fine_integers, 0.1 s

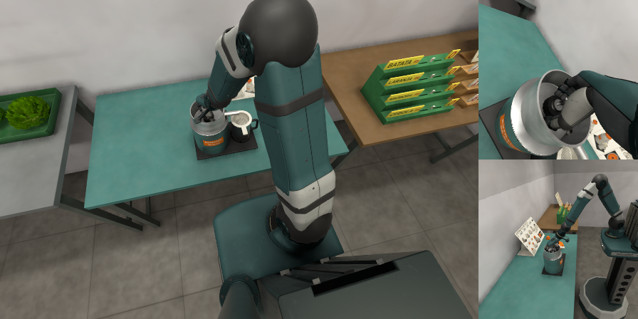R 547 149 193, 2 -5 -100, 94 33 0, 50, tips 15 14 124, 21 80 125, 4 79 125. Base. Head -14 63. Camera 1 157 848, 44 -11 -89, -25 -97 0
54709,14905,19284,17902,25294,-417,5041,1492,1404,12402,2092,7954,12547,426,7936,12509,0,0,0,-2480,10981

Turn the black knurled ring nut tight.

54625,14978,19297,15644,25760,-1163,5023,1513,1428,12402,2077,7989,12564,369,7937,12509,-6,0,1,-2476,10980
